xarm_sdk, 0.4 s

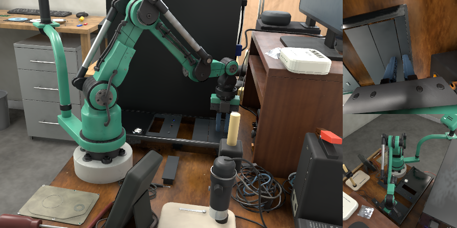R 335 -79 57, 0 -2 -100, 70 -71 2, 13. Camera -305 -656 481, 56 72 -42, 80 -60 4
arm.set_servo_cartesian([335.1, -78.7, 56.8, 179.0, 0.7, 44.8])
arm.set_gripper_position(142)

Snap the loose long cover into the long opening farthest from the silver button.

arm.set_servo_cartesian([335.1, -78.7, 59.8, 179.3, 0.6, 44.8])
arm.set_gripper_position(144)
